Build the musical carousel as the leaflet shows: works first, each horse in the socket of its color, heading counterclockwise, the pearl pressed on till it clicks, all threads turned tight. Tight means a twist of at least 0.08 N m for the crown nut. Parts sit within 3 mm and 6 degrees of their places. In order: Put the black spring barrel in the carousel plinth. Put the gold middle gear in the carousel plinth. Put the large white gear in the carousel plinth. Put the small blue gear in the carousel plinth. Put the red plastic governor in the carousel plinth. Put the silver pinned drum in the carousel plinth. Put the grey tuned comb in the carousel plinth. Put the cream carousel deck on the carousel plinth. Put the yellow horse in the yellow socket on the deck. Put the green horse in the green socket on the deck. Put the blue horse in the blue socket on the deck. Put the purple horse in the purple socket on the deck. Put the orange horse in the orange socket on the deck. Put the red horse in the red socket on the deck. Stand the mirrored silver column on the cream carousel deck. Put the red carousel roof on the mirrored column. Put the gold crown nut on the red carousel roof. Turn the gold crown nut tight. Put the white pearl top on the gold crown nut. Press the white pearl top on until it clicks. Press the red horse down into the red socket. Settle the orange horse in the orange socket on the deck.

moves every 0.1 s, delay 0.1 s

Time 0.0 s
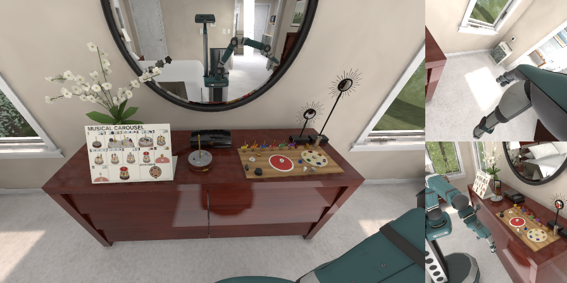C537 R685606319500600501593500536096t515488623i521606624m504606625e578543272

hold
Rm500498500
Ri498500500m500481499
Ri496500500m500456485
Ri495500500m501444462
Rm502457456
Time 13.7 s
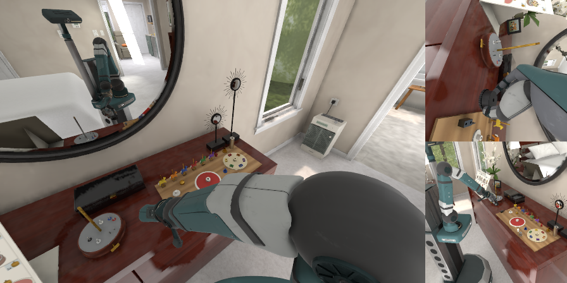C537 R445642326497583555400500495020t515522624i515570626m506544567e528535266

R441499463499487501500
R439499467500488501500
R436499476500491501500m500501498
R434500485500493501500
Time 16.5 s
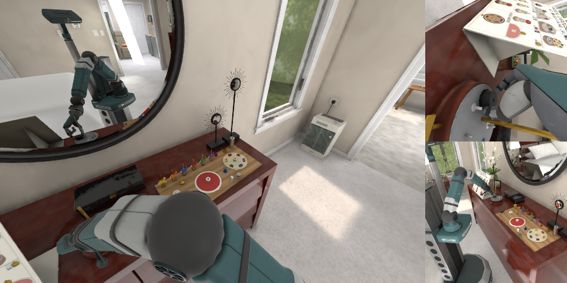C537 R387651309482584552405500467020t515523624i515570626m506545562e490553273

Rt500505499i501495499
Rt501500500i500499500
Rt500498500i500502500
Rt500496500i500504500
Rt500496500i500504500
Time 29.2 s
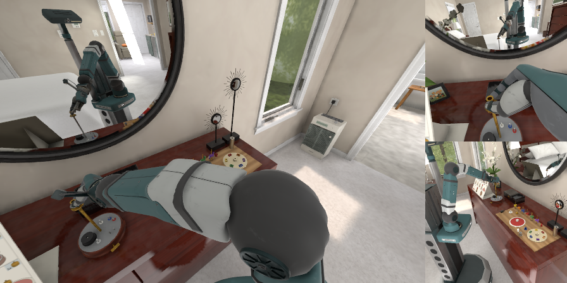C537 R393608319429566475467500594004t516533624i516558626m507545563e515539271

R501504499
R500505499
R500505500
R500506500
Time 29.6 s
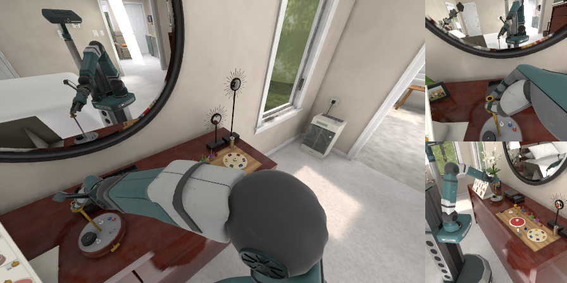C537 R394609318429566475467500594004t516533624i516558626m507545563e514539271

R501506500
R500504500
hold
hold
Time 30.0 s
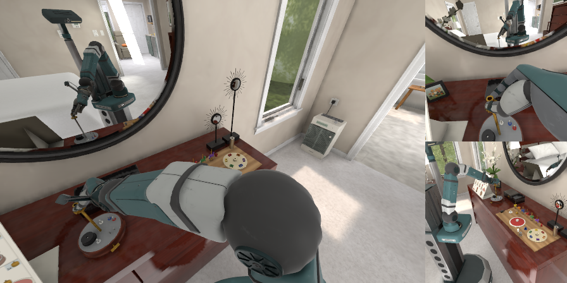C537 R394612319429566475467500594003t516533624i516558626m507545563e514540271

hold
R501508500
R501517500
R500523500
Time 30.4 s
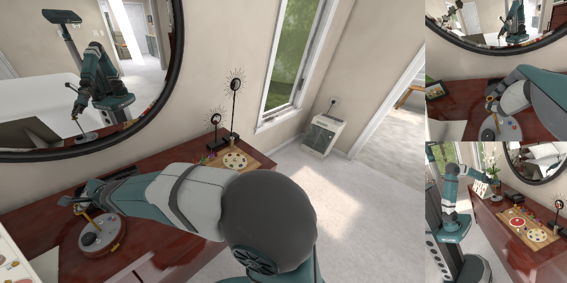C537 R394613319429566475467500594003t516533624i516558626m507545563e513540271

R500525500
R500525500
R500525500
R501526500
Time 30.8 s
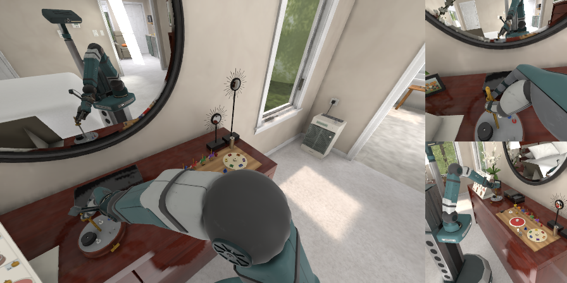C537 R394625319429566475467500594003t516533624i516558626m507545563e508542274

R501526500
R500525500
R500526500
R500526500
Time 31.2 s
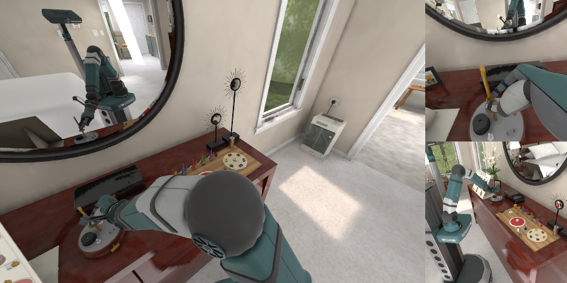C537 R394637318429566475467500594003t516533624i516558626m507545563e503546276

R501525500
R501522500
R500518500
R500513500
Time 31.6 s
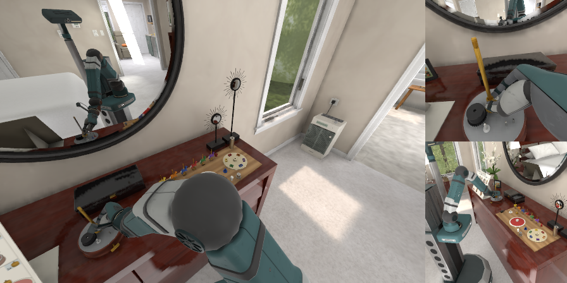C537 R394647318429566475467500594003t516533624i516558626m507545563e497550279

R500508500
R501504500
hold
hold
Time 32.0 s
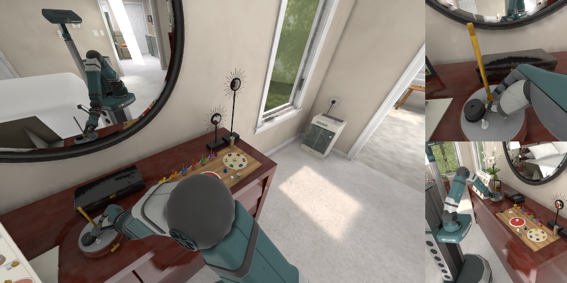C537 R394650318429566475467500594003t516533624i516558626m507545563e495552280

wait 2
Rt500508498i501493498
Rt500503499i500498499
Rt500499500i500501500
Rt500497500i500503500
Rt500496500i500503500
hold
Rt500499500i499503500m500500502
Rt500501500m500497504
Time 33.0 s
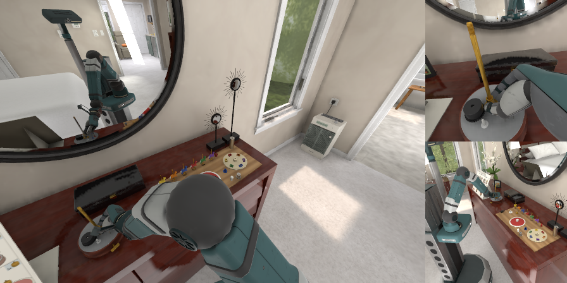C537 R394650318429566475467500594009t516530624i516561626m507545563e495552280

Rm500499507
Rt499501500m500500504
Rm500500503
Ri500499500m499501504
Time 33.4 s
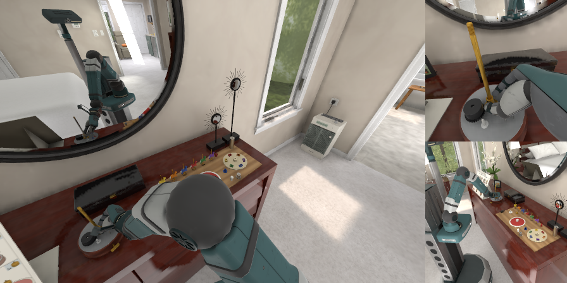C537 R394650318429566475467500594009t515530624i515564626m507543568e495552280

hold
R500499500t500497500i500503500m499501504
R500492500m500500502
R502485502m500500502
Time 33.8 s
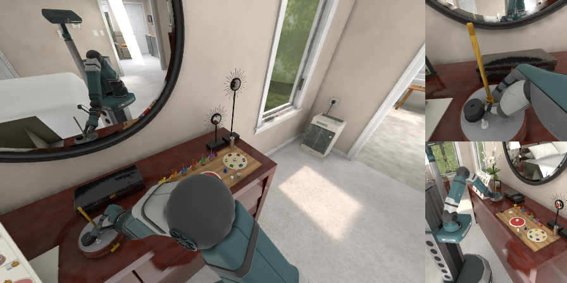C537 R394650318429566475467500594011t515529624i515565626m506544573e495552280

R514483510503500496500i500501500
R527485520506500492500
R538492528508499488500
R544500533508499486500
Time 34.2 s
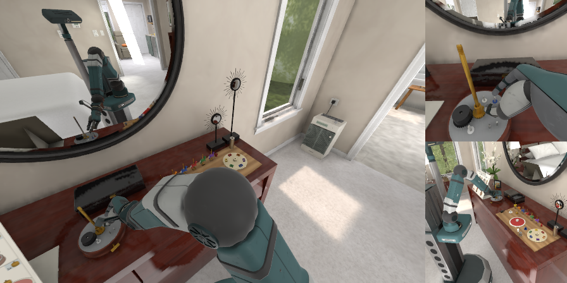C537 R400644323433571478467498594013t515527624i515567626m506544574e502547279

R546503535508499485500
R547504536508499485500
R548504536507499485500
R548504537505499485500
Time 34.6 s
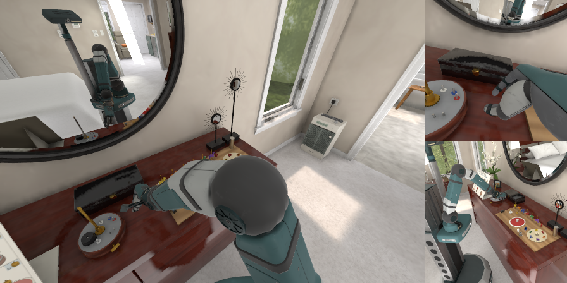C537 R423646340453587488464494593013t515527624i515567626m506544574e511543281

R548505538504499484500
R548505538504498485500
R545504535503498486500
R540503532502498488500
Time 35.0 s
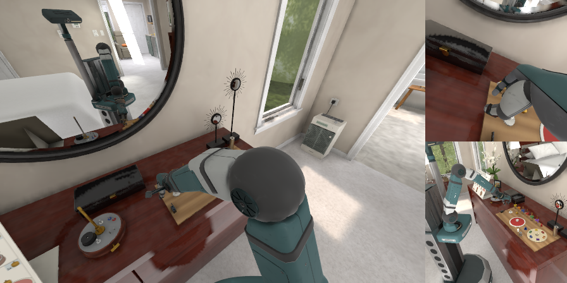C537 R444648355473596492461496592013t515527624i515567626m506544574e517542284

R531503525501498491500
R520502516501499494500
R511501508
R505500504500500499500
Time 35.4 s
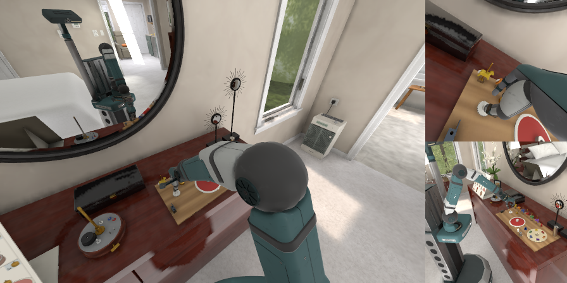C537 R455649363484599493459500591013t515527624i515567626m506544574e519542287

hold
hold
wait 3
R500500501
hold
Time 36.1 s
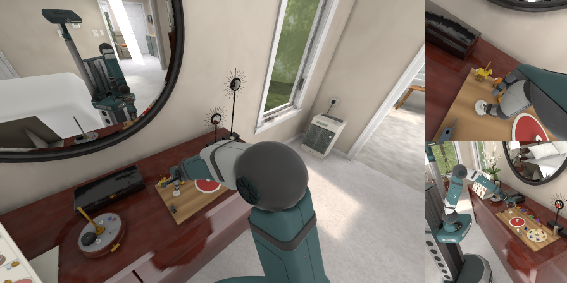C537 R456649364485599493459500591013t515527624i515567626m506544574e520542288

hold
hold
R499507499
R499513498
R499516499
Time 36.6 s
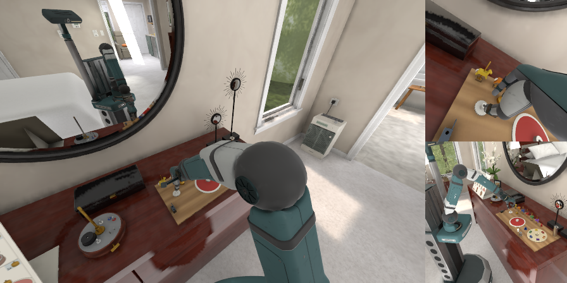C537 R456650364485599493459500591013t515527624i515567626m506544574e519543288

R500517499
R500515499
R500512499
R500506500
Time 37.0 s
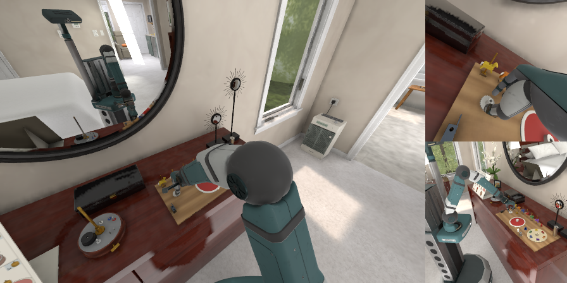C537 R456657364485599493458500591013t515527624i515567626m506544574e517545291

hold
hold
R500500500t500505500i500494500
hold
Rt500505500i500493500
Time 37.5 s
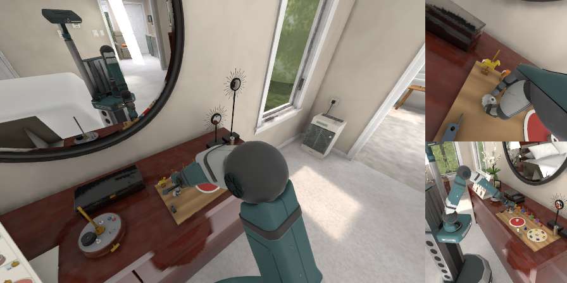C537 R456659364485599493458500591012t515528624i515566626m506544574e516546292

Rt500505500i501493500
Rt500504500i501493500
Rt500505500i501493500
Rt500503499i500495498
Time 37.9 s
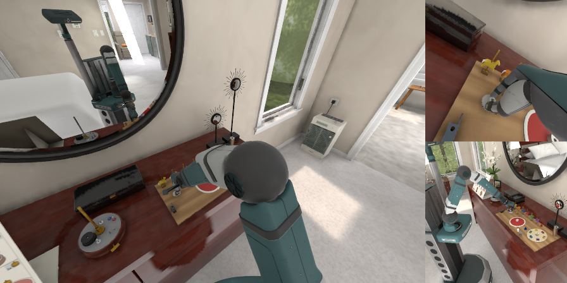C537 R455659364485599493458500591003t515533625i516559626m506544574e516546292

Rt501507497i501492496m500500498
Rt501511496i502489495m500500497
Rm500500497
Rt501512497m500500497
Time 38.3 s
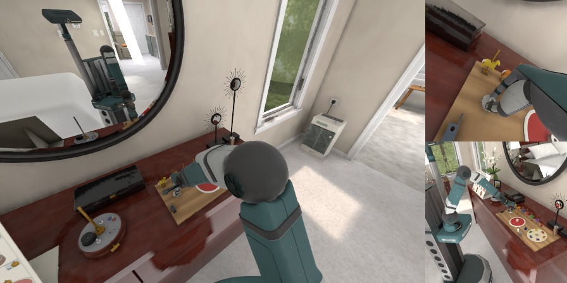C537 R456659364485599493458500591002t515533624i516556625m506544573e516546292

Rm500500497
Rm500500497
hold
Rt501510497m500500497
R500498500
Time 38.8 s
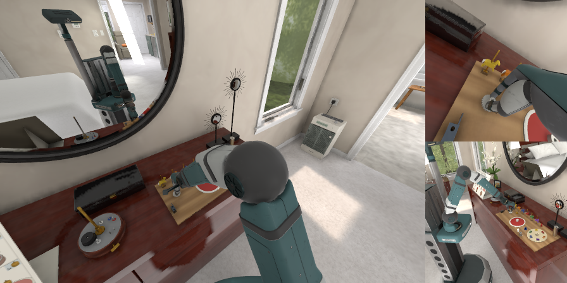C537 R455659364485599493458500591002t515534624i516557626m506544568e516546292

R500491500
R497483498500499500500t502511497m500500497
R484477490500496500500
R469474482500492500500
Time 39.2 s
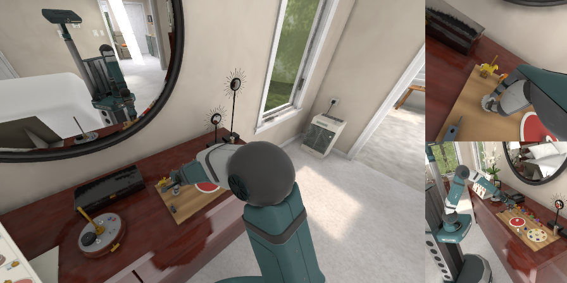C537 R454654363485599493457500590002t515534624i516557626m506544565e517544290

R457481476500490500500m500501498
R449488471500489500500
R446493469500488500500
R445493468500488500500
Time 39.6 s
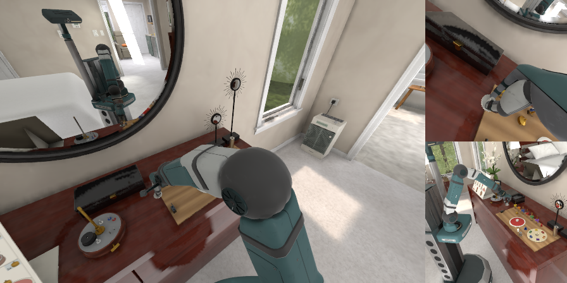C537 R435647352487599491444500583002t516534625i516557626m506545563e514544286

R446493468500489500500
R445493467500490501500
R445494467500490501500
R446495468500490500500
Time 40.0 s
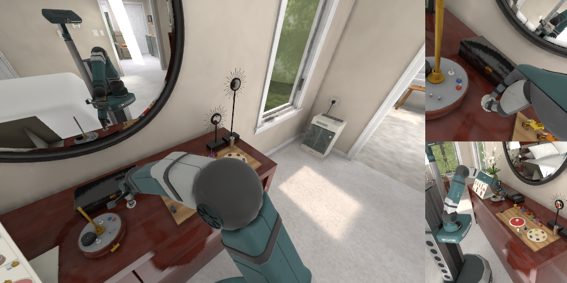C537 R412644339489599489431500572002t516534625i516557626m506545563e505547284

R450498470500491500500
R456502472500493501500
R469507480500495501500
R483510489
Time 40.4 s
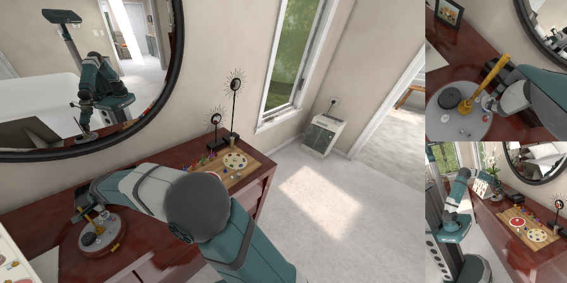C537 R391643327491599488422500563002t516534625i516557626m506545563e494553283

R494507496
R498502498
hold
R500500499500500500500
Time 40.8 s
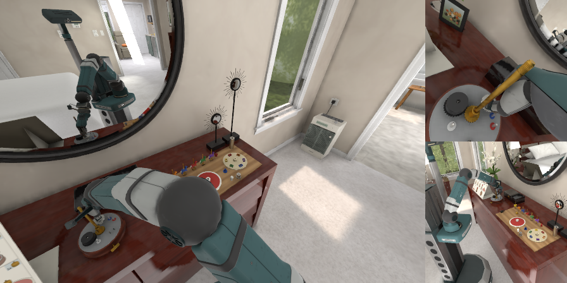C537 R389646326490599487421500562002t516534625i516557626m506545563e490556283

hold
R500500500
R499501501
R499503501
R500504500
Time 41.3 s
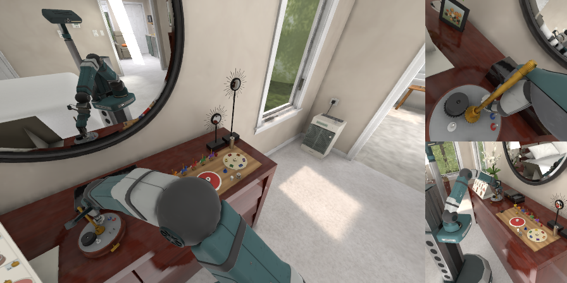C537 R388646326490599487421500562002t516534625i516557626m506545563e490556283

R500505500
R500505500
R500504500
R500504500
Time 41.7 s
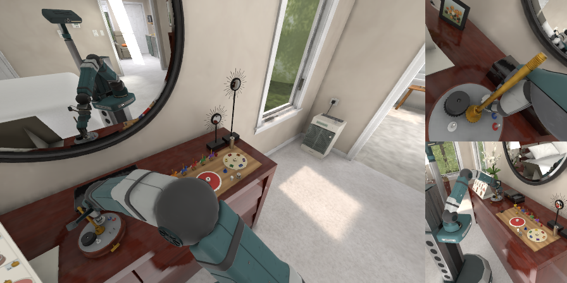C537 R388648326490599487421500562002t516534625i516557626m506545563e489557283

R500504500
R500504500
R501504500
R501504500
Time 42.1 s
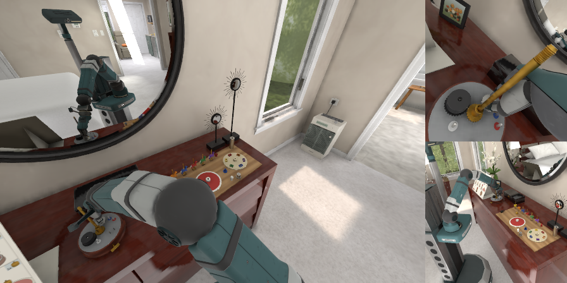C537 R388650326490599487421500562002t516534625i516557626m506545563e489558283

R500503500
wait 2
Rt500508498i501492498
Rt500503499i500497499
Rt500499500i500501500
Rt500497500i500503500
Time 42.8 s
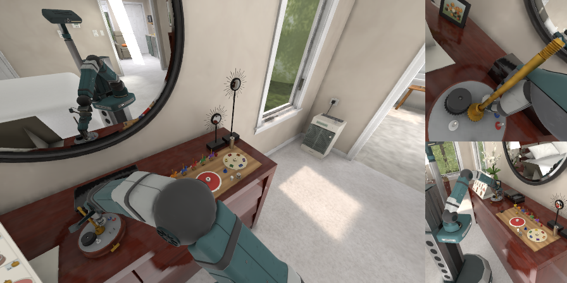C537 R388651326490599487421500562003t516534625i516557626m506545563e488558284

Rt501496500i500504500
Rt500497500
Rt500499500i499503500m500500502
Rm500498504
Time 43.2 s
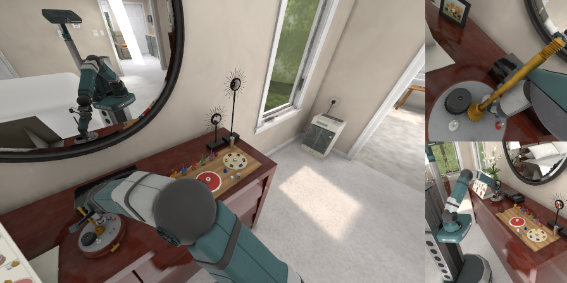C537 R388651326490599487421500562008t516530625i516561626m506545563e488558284

Rm500498508
Rm500499504
Rt499501500m500500502
Rm500500502
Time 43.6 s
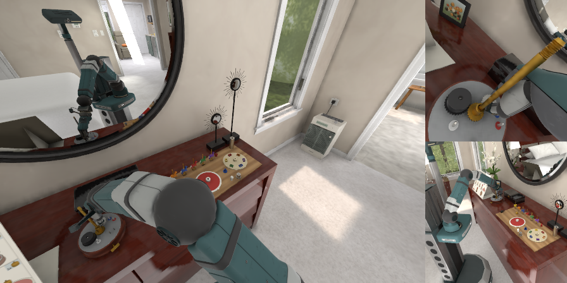C537 R388651326490599487421500562008t516530625i515563626m506543569e488558284

hold
R500498500t500496500i500504500
R501491500m500500502
R504484502m500500502
R518483510499505501500m500500502
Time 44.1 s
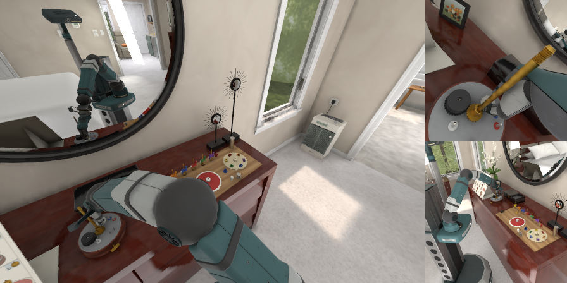C537 R389649326490599487421500562012t515527625i515566626m506543572e489558283

R535486519498509503500m500500502
R548492526498513504500
R555499530498515503500
R557502532497515503500
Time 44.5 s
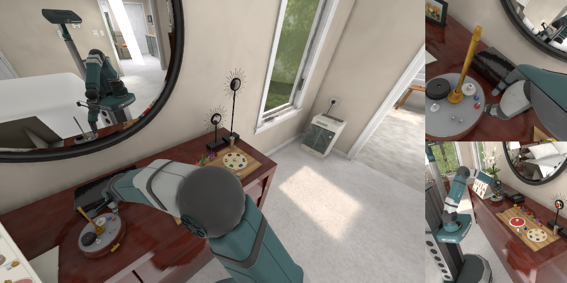C537 R404644334483598487432498573013t515527625i515567626m506543574e499550283

R558503533498516504500
R559503533498517504500
R559503533498517504500
R559503533498518504500
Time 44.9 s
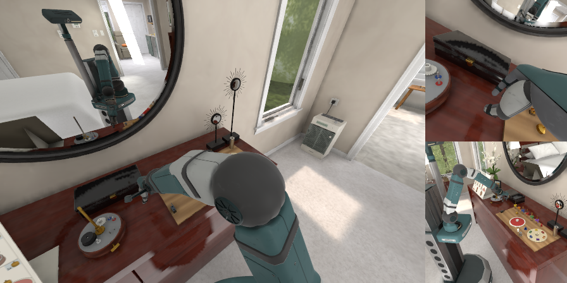C537 R429645348474596489452497588013t515527625i515567626m506543574e511544283

R559503533498518504500
R560503534499518504500
R560504533499518504500
R560503533499519504500
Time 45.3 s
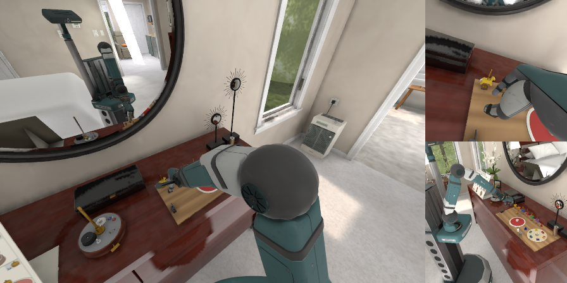C537 R450646360466594494474497597013t515527625i515567626m506543574e521541284

R560503533499519504500
R561503533500519504500
R561503533500519505500
R561503533500519505500
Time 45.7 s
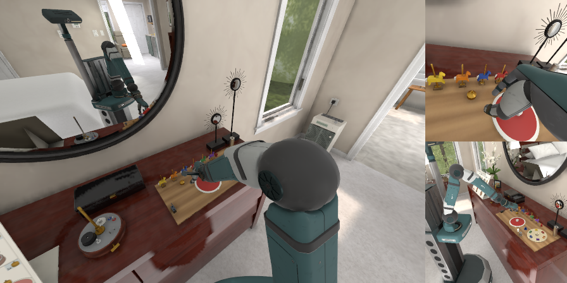C537 R478647375458590505506498600013t515527625i515567626m506543574e528540286

R561504533501519505500
R561503532501518505500
R560503531501518504500
R558503530501517504500
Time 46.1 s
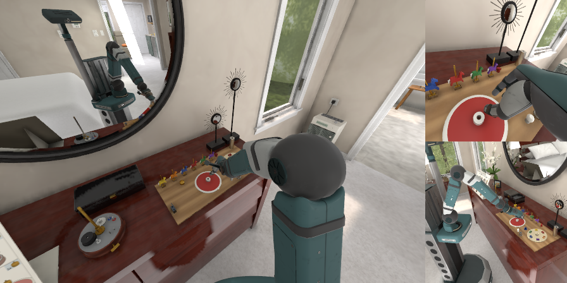C537 R503648388454587518534499594013t515527625i515567626m506543574e533541291

R553503528501515504500
R540502521501511503500
R527501513501507502500
R515501506
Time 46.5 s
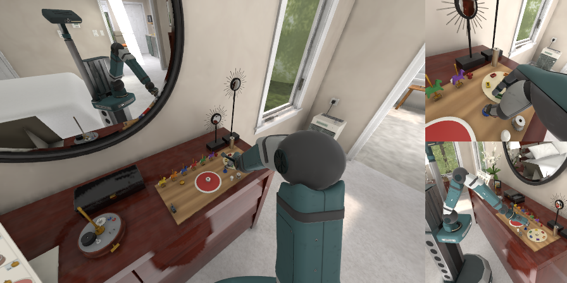C537 R521649399453584528552501586013t515527625i515567626m506543574e538543296

R507501503501501500500
R503500501
hold
R500501500
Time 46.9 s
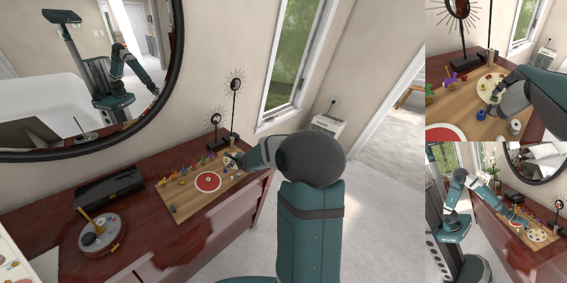C537 R524649400454584529553500585013t515527625i515567626m506543574e539544298

R494505499500499500500
R489510498500498500500
R488515497500497500500
R490517498
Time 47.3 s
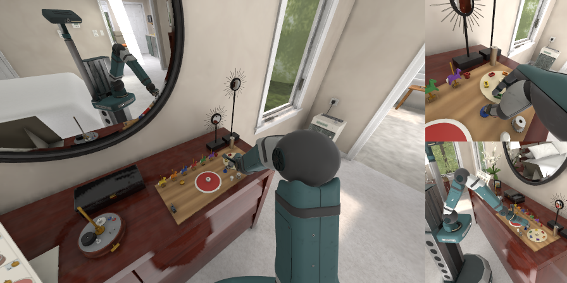C537 R521652399453584529552500585013t515527625i515567626m506543574e539544299

R495516499500499500500
R498514499
R499508499
hold
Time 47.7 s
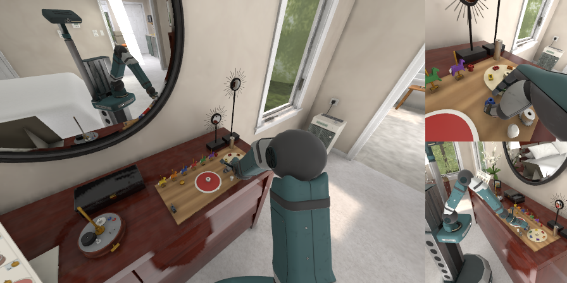C537 R519659399453584528550500587013t515527625i515567626m506543574e537547304

hold
Rt500506500i500493500
R499500501
Rt500506500i500492500
Rt500505500i501492500
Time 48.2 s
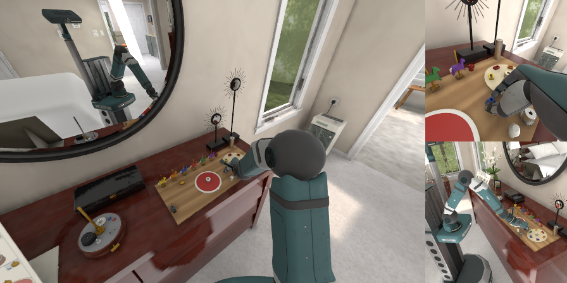C537 R518659399452584528550500587007t515530625i515562626m506543574e537548304

Rt500505500i501493500
Rt500501500i501496499
Rt500505498i501493497
Rt501510497i502490496m500500497
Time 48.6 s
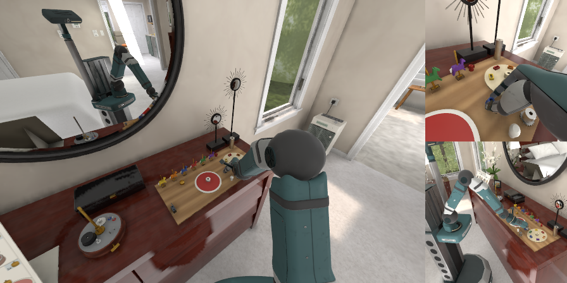C537 R518659399452583528550500587003t515532625i516557627m506543574e537548304

R500499500t501513496i502489496
R499490499m500500497
R496481497500499500500i501488496m500500497
R481476489500496500500m500500497
